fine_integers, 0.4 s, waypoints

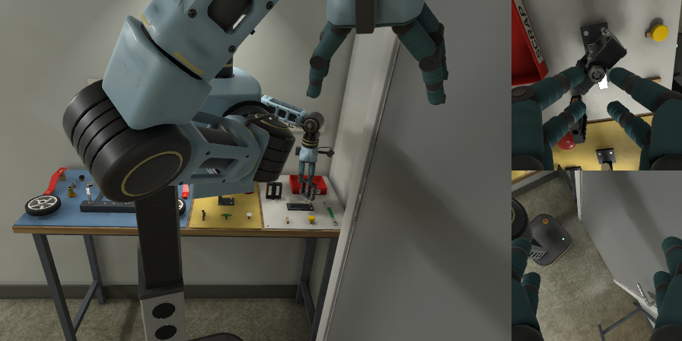R 140 -398 658, 43 29 -86, 71 -70 12, 112, tips 19 -66 131, 19 66 131, -19 66 131, -19 -66 131. L 450 260 135, 0 0 -100, -44 -90 0, 21, tips 18 19 131, 19 -19 131, -19 -18 131, -19 18 131. Base. Camera -113 -715 731, 31 83 -46, 95 -32 6
14014,-39802,65760,-26915,-11801,-7989,11170,1858,-6587,13115,1857,6570,13121,-1857,6570,13121,-1857,-6572,13121,45041,25973,13526,-30612,7052,-26,2125,1834,1868,13106,1857,-1877,13129,-1857,-1827,13119,-1857,1834,13101,0,0,0

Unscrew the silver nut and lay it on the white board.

14052,-39818,65753,-26919,-11807,-7995,11170,1858,-6583,13116,1857,6567,13122,-1857,6567,13123,-1857,-6567,13122,46735,27048,13484,-21920,22513,7,1046,1834,1368,13106,1857,-1277,13129,-1857,-1328,13119,-1857,1334,13101,-5,-82,8
